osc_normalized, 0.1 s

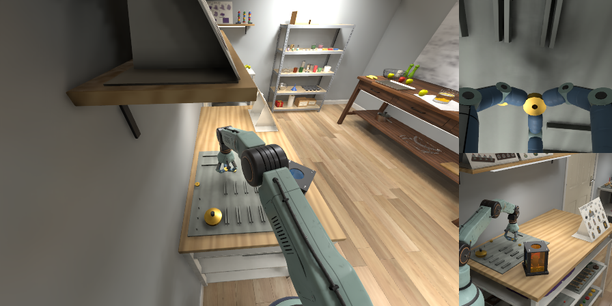R 655 177 49, 0 0 -100, 41 91 0, 20, tips 0 -19 131, 16 9 131, -15 9 131. Base. Head -4 41. Camera 53 204 712, 75 -6 -66, -8 -100 0

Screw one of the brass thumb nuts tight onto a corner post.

[-0.032, -0.139, 0.086, 0.002, -0.005, 0.176, 0.92, 0.000, -0.004, 0.006, 0.000, 0.000, 0.000, 0.000, 0.000, 0.000, 0.000, 0.000, 0.000, 0.000, 0.000]
